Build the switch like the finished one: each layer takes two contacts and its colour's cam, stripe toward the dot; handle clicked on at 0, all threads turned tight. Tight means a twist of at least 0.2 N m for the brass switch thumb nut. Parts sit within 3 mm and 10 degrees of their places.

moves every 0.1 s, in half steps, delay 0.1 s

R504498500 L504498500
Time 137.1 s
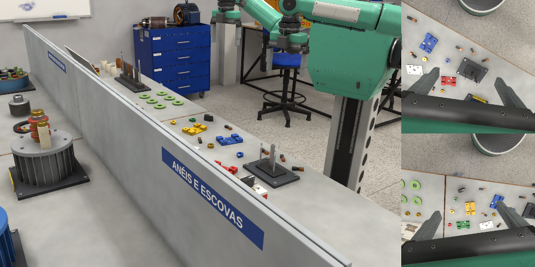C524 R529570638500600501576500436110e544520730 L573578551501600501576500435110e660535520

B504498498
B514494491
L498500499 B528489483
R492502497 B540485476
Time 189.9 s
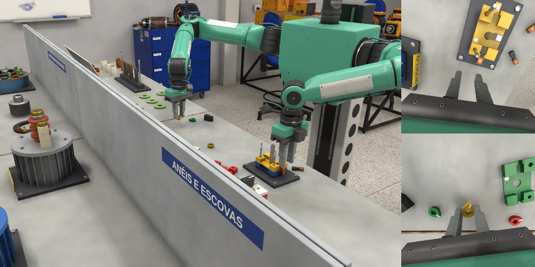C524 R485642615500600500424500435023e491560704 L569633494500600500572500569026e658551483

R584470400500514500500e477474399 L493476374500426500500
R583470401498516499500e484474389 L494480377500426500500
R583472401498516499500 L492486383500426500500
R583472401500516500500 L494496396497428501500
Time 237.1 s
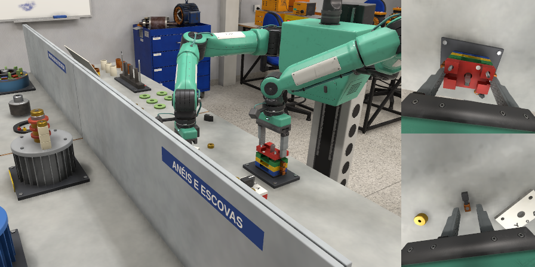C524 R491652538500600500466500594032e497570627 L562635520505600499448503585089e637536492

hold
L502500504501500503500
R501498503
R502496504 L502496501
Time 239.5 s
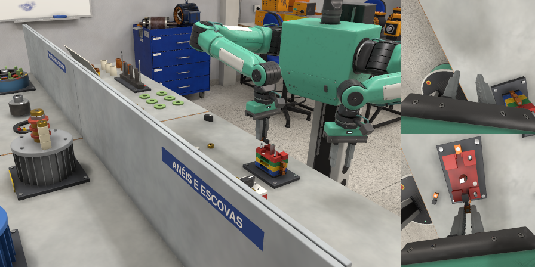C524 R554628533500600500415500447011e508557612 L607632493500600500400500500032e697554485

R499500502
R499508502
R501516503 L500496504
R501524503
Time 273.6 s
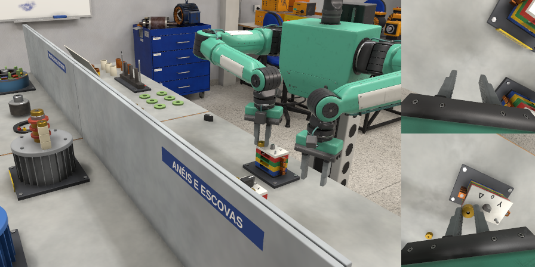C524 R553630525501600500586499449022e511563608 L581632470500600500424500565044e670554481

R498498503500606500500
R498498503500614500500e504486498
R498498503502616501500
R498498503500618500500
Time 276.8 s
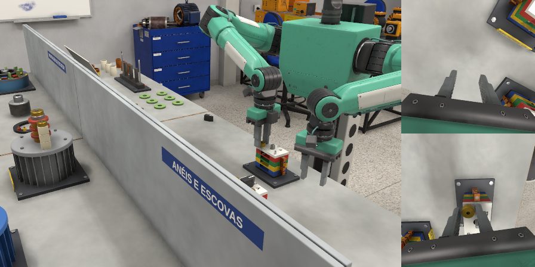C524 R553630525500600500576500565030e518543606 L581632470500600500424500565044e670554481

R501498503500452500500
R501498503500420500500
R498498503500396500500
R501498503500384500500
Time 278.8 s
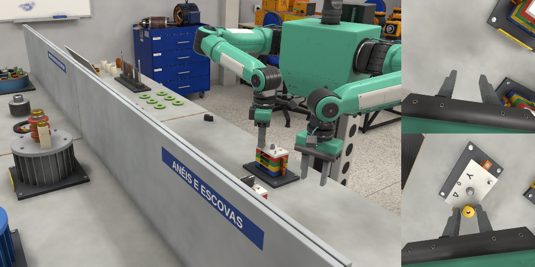C524 R553630525500600500499500400030e511561607 L581632470500600500424500565044e670553481

R500500504500380500500
R501498503500378500500
R501498503498378499500
R501498503497388501500
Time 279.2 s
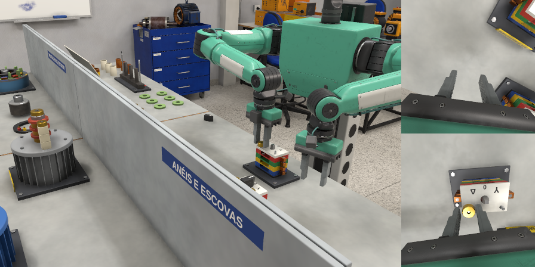C524 R553630525500600500578500437030e511564608 L581632470500600500424500565044e670553481

R501498503499406502500e504500498
R501498503500434500470
R501496503500470500500
R499496502
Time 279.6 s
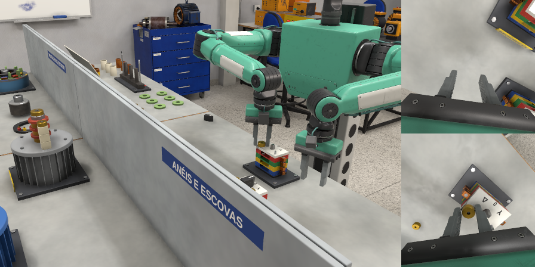C524 R553630525500600500600500492022e511564608 L581632470500600500424500565044e671554481

R499496502500500500500
R499496502500518500500
R499496502500548500500
R499496502500580500500
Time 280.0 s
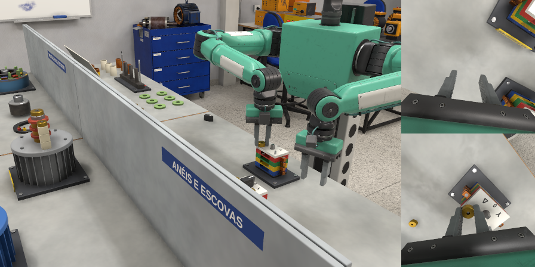C524 R553630525500600500599500484022e511564608 L581632470500600500424500565044e671554481

R499496502500604500500
R499496502500618500500
R498496503500622500500
R498496503500624500500
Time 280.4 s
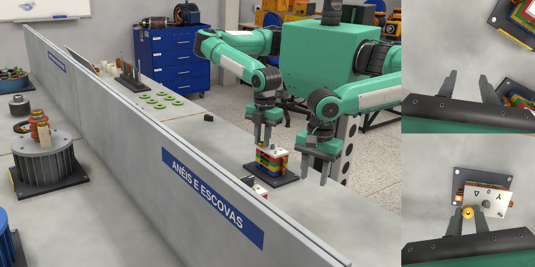C524 R553630525500600500560500420022e511562608 L581632470500600500424500565044e671554481

R498496503501624498500
R498496503501624498500
R498496503500624500500
R498496503502624501500e506484494
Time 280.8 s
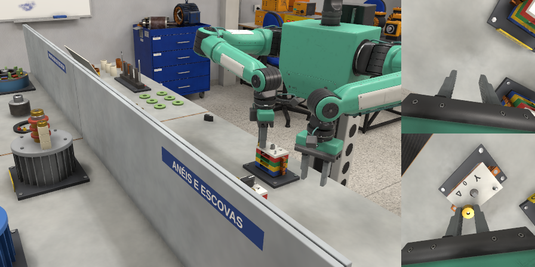C524 R553630525500600500476500403022e511561607 L581632470500600500424500565044e671554481

R498496503502624501500
R498496503500624500500
R497496505500624500500
R497496505501622498500e507482497
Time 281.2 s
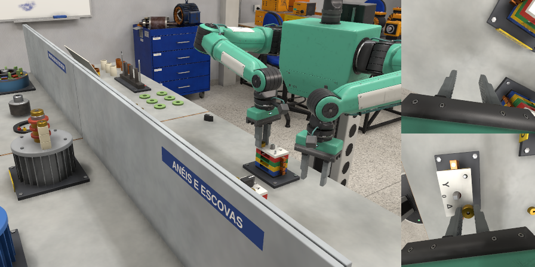C524 R553630525500600500409500459022e512557607 L581632470500600500424500565044e670554481

R498496506501624498500
R500496504501622498500
R500496504501624498500
R500496504501624498500
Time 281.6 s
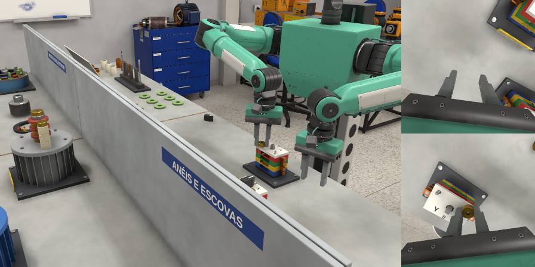C524 R553630525500600500411500545022e513553607 L581632470500600500424500565044e670554481

R500496504500622500500
R500496504501622498500
R500496504501622498500
R500496504501622498500
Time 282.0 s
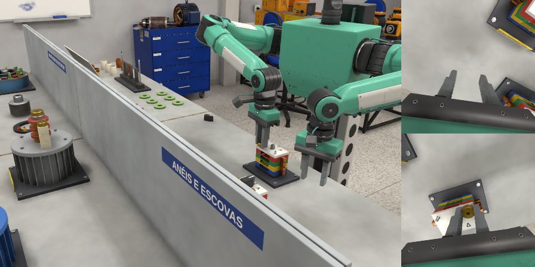C524 R553630525500600500479500598022e515549607 L581632470500600500424500565044e670554481

R501496503502622501500
R501496503503612499500
R501496503501596498500
R501496503500566500500e510484495
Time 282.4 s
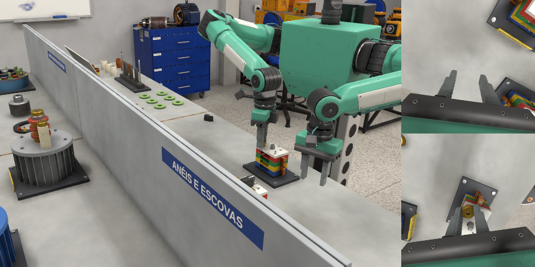C524 R553631525500600500559500580022e517545606 L581632470500600500424500565044e670554481

R501496503500530500500
hold
hold
hold
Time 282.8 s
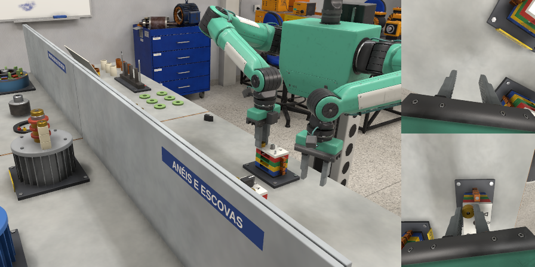C524 R553631525500600500575500566022e518543606 L581632470500600500424500565044e670554481

hold
hold
R502494501
hold
hold
R502494501500500500510
R502494501500500500508
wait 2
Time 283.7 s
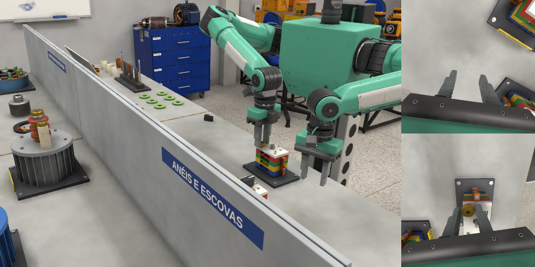C524 R553630525500600500575500566030e518543605 L581632470500600500424500565044e670554481

R500500504500482500500
R500500504500452500500
R501498503500420500500
R501498503500396500500
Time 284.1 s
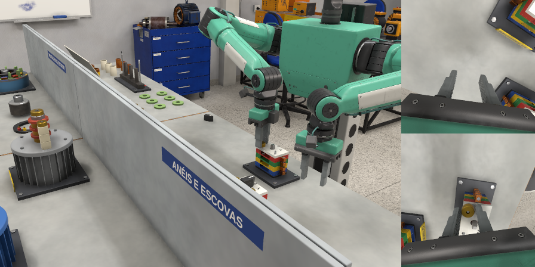C524 R553630525500600500550500587030e517545606 L581632470500600500424500565044e670554481

R501498503500384500500
R499498502497380501500
R501498503497380501500
R500498504499380502500
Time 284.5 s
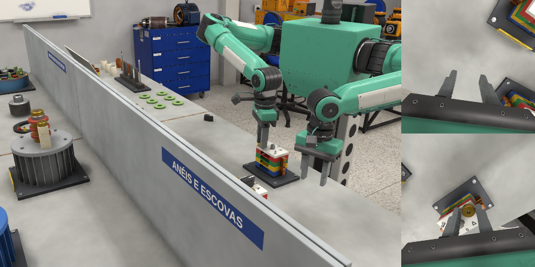C524 R553630525500600500465500594030e514551606 L581632470500600500424500565044e670554481

R501498503500378500500
R501498503500378500500e497520498
R499498502500380500500
R501498503500380500500
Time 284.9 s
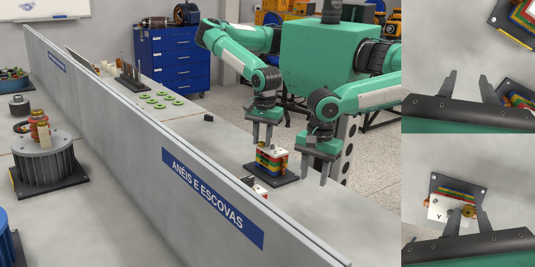C524 R553630525500600500405500531030e513555607 L581632470500600500424500565044e670554481

R501500503498380499500
R501498503497380501500
R500498504499378502500
R501498503500378500500
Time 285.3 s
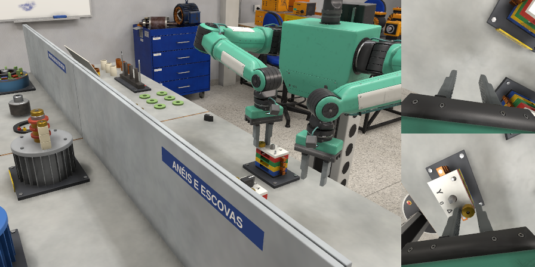C524 R553630525499600500416500446030e512558607 L581632470500600500424500565044e670554481

R501498503500378500500e500510500
R501498503500380500500
R501496503500380500500
R501498503498378499500
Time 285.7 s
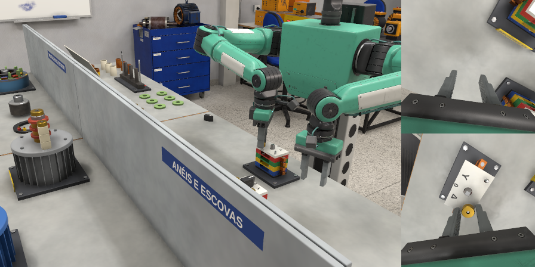C524 R553630525500600500489500401030e512561607 L581632470500600500424500565044e671554481

R498500503498378499500
R498498503499378502500
R501496503499378502500e501504498
R503498502500380500500
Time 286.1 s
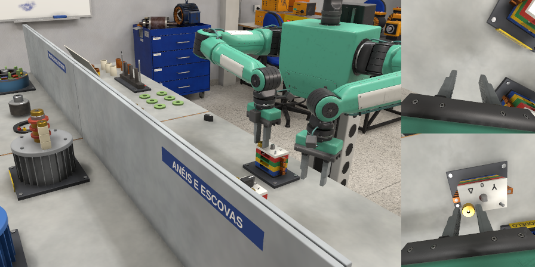C524 R553630525500600500571500430030e511563608 L581632470500600500424500565044e670554481

R501498503500390500500
R501500503500404500500
R499498502500434500470
R501498503500468500500
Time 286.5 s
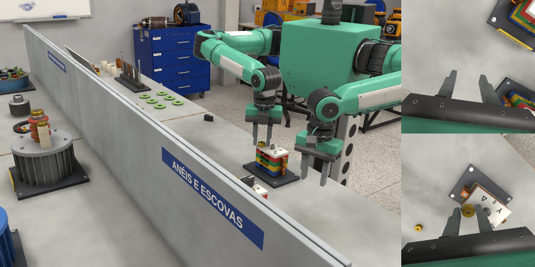C524 R553630525500600500600500490029e511565607 L581632470500600500424500565044e670554481

hold
hold
R500498504499518502500
R500498504499550502500
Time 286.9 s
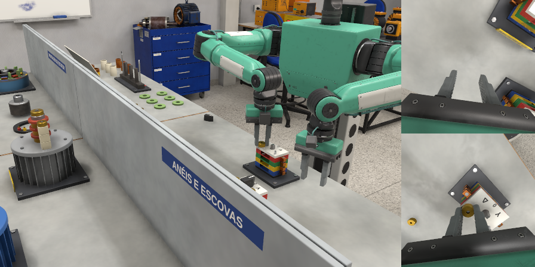C524 R553630525500600500599500490022e511565607 L581632470500600500424500565044e670554481

R501498503500582500500
R501498503500604500500
R501498503500616500500
R501498503501620498500e503486499
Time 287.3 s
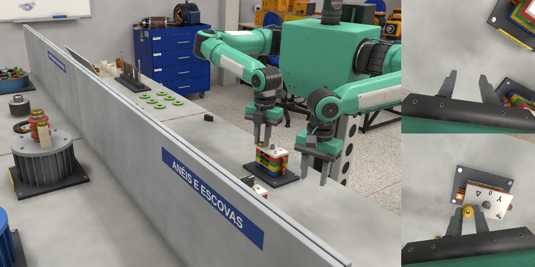C524 R553630525500600500569500427022e511563607 L581632470500600500424500565044e670554481

R501498503501622498500
R501498503500622500500
R501498503500620500500
R501498503500620500500
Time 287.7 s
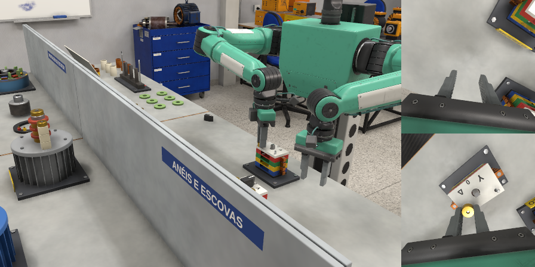C524 R553630525500600500486500401022e512560607 L581632470500600500424500565044e670554481

R501498503500622500500
R501498503501622498500
R501498503501620498500
R501498503500622500500
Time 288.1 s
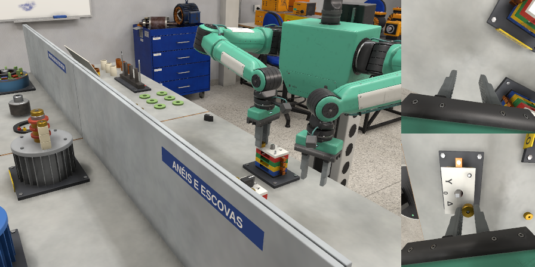C524 R553630525500600500414500449022e512558607 L581632470500600500424500565044e670554481

R501498503500620500500
R501498503500622500500e508484495
R501498503500622500500
R499498502501622498500
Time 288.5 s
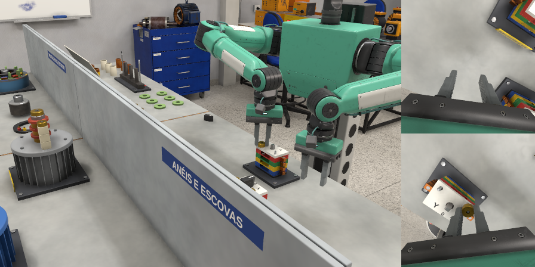C524 R553630525500600500406500535022e513555607 L581632470500600500424500565044e670554481

R499498502501620498500
R499498502500622500500
R499498502500622500500
R499498502500622500500e512478493
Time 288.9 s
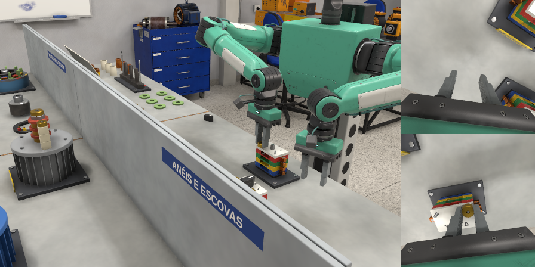C524 R553630525500600500469500595022e514551606 L581632470500600500424500565044e670554481

R499498502500620500500
R501498503500622500500
R501498503500612500500
R501498503500596500500
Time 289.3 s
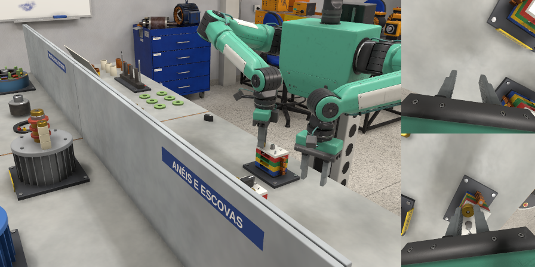C524 R553630525500600500552500585022e516546606 L581632470500600500424500565044e670554481

R501498503500566500500
R501498503501530498500
hold
hold
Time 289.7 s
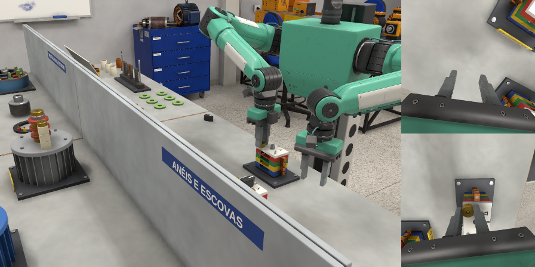C524 R553630525500600500575500566022e517544606 L581632470500600500424500565044e670554481

R501498503500500500500
hold
R501498503500500500510
R501498503500500500508
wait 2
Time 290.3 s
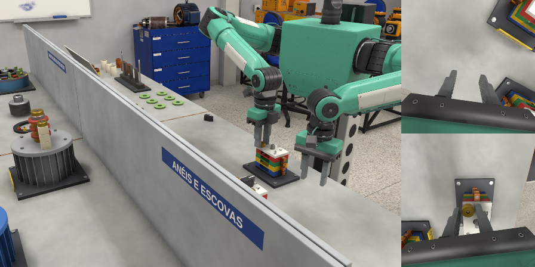C524 R553630525500600500575500566030e517544606 L581632470500600500424500565044e670554481

R500498504500484500500
R500498504500458500500
R501498503500430500500
R501498503500404500500
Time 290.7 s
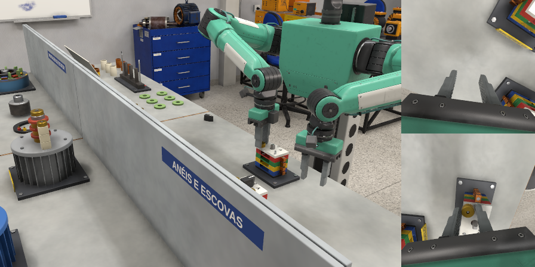C524 R553630525500600500553500585030e516546606 L581632470500600500424500565044e670554481

R499498502500392500500
R499498502499386502500
R501500503497386501500
R501498503498386499500
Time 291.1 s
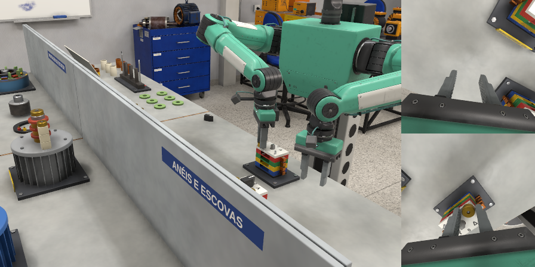C524 R553630525500600500475500597030e514551606 L581632470500600500424500565044e670554481

R500498504500386500500e497518498
R501498503499386502500
R501498503499386502500
R501498503500386500500
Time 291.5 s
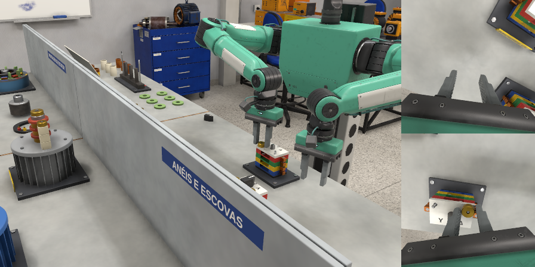C524 R553630525500600500411500545030e513554607 L581632470500600500424500565044e670554481

R501498503500386500500
R499498502498386499500
R501498503498386499500
R500498504499386502500
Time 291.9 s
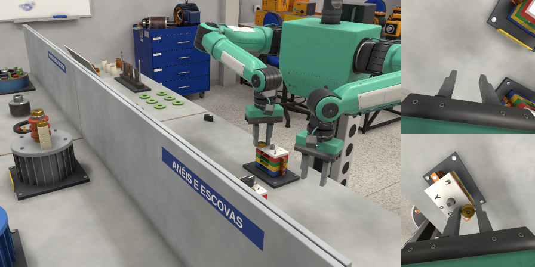C524 R553630525500600500407500464030e512558607 L581632470500600500424500565044e670554481

R501498503499386502500e501508498
R501498503500386500500
R501498503500386500500
R501498503500386500500
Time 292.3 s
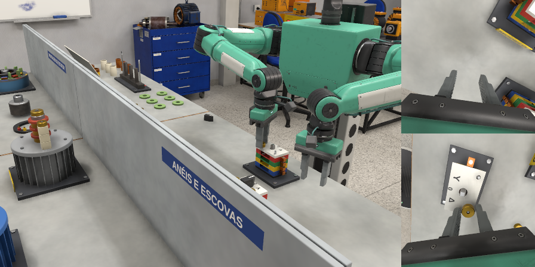C524 R553630525500600500465500406030e512560607 L581632470500600500424500565044e670554481

R501500503500386500500
R499498502500386500500
R499498502498396499500
R501498503498414499500
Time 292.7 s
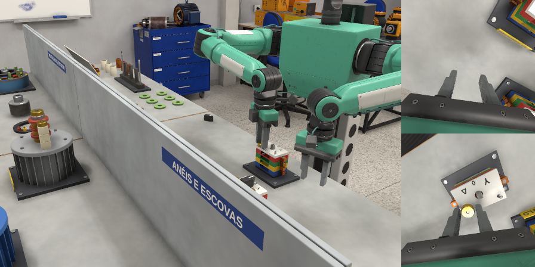C524 R553630525500600500544500410030e511563607 L581632470500600500424500565044e670554481

R500498504499442502470
R500498504499474502500
R501498503500494500500
hold
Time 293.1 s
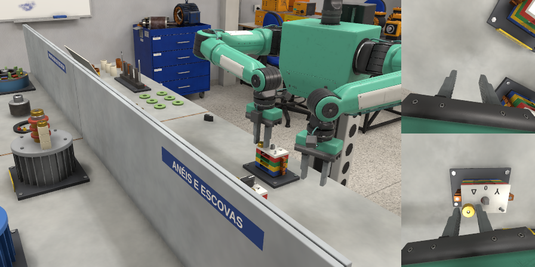C524 R553630525500600500566500425029e511564608 L581632470500600500424500565044e670554481

hold
hold
R501498503500516500500
R501498503500544500500e504490498
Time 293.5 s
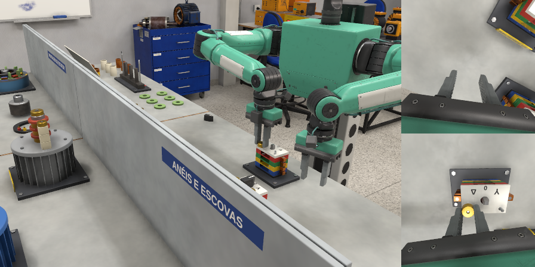C524 R553630525500600500563500422022e511564607 L581632470500600500424500565044e670554481

R501498503500574500500
R501498503500598500500
R501498503500614500500
R501498503501620498500
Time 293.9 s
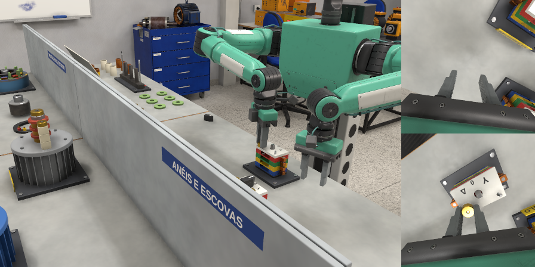C524 R553630525500600500500500400022e511561607 L581632470500600500424500565044e670554481

R501498503501618498500
R501498503500618500500
R501498503500620500500
R501498503501620498500
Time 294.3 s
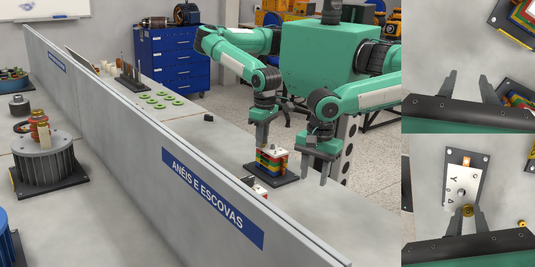C524 R553630525500600500423500436022e512559607 L581632470500600500424500565044e670554481

R501498503501618498500
R501498503501618498500e506486494
R501498503501618498500
R501498503500620500500
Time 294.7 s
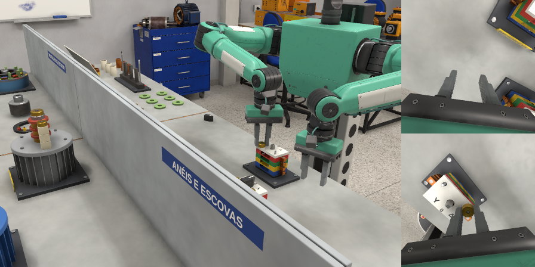C524 R553630525500600500402500518022e513556607 L581632470500600500424500565044e670553481

R499498502500620500500
R499498502500620500500
R499498502500620500500e510482495
R499498502500618500500
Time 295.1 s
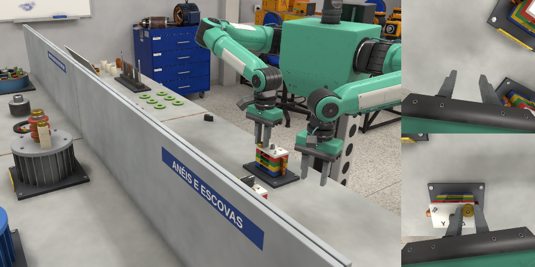C524 R553630525500600500451500587022e514552606 L581632470500600500424500565044e670554481

R499498502500608500500
R499498502500592500500
R501498503500564500500
R501498503500534500500
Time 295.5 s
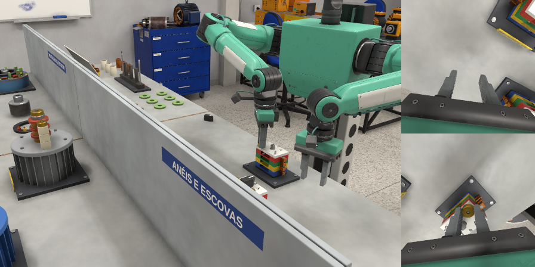C524 R553630525500600500513500599024e515549606 L581632470500600500424500565044e670554481

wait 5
R498500503
hold
hold
R498500503500502500510
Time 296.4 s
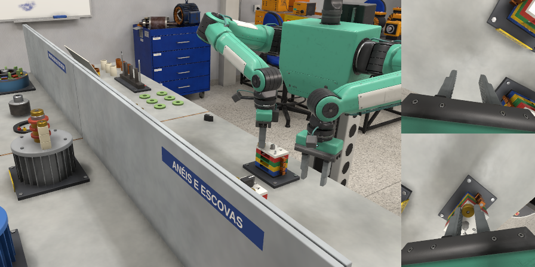C524 R553630525500600500517500599023e515549606 L581632470500600500424500565044e670554481

R499500502500502500507
R501500503
hold
R501486506 L498492503
